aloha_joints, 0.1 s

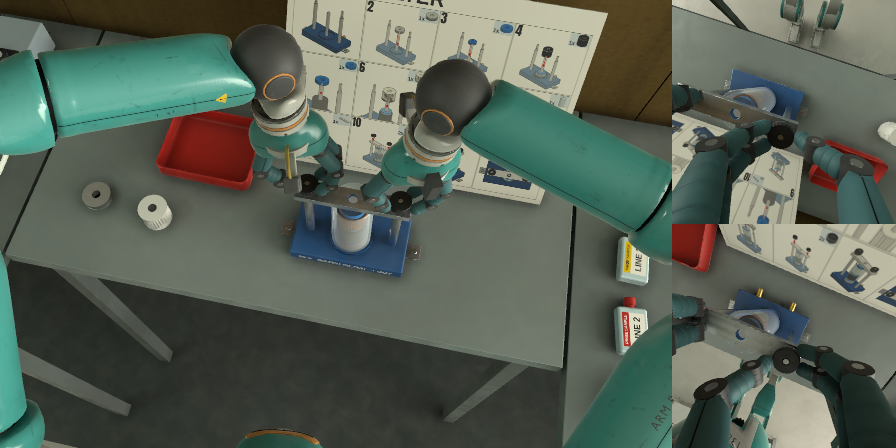R joints 125 63 -79 101 112 -86 136, 486 -101 167, 1 12 -99, 36 -93 -11, 24, tips 0 -20 146, 12 22 146, -12 20 147. L joints 149 47 -112 90 -47 69 158, 499 26 167, -1 -11 -99, -18 98 -11, 23, tips 0 19 145, 12 -22 148, -12 -21 147. Torso joints 408. Base. Camera 116 -65 905, 40 5 -91, 13 -99 0
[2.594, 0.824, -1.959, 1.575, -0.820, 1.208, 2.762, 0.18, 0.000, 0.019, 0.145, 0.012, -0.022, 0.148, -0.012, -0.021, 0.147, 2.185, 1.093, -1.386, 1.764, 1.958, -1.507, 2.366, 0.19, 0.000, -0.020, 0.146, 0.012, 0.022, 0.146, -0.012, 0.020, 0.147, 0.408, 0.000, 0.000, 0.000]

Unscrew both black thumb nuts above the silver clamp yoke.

[2.601, 0.825, -1.966, 1.578, -0.818, 1.200, 2.800, 0.22, 0.000, 0.022, 0.145, 0.012, -0.024, 0.148, -0.012, -0.025, 0.147, 2.186, 1.092, -1.386, 1.766, 1.954, -1.505, 2.365, 0.04, 0.000, 0.002, 0.135, 0.012, 0.003, 0.140, -0.012, 0.000, 0.139, 0.408, 0.000, 0.000, 0.000]
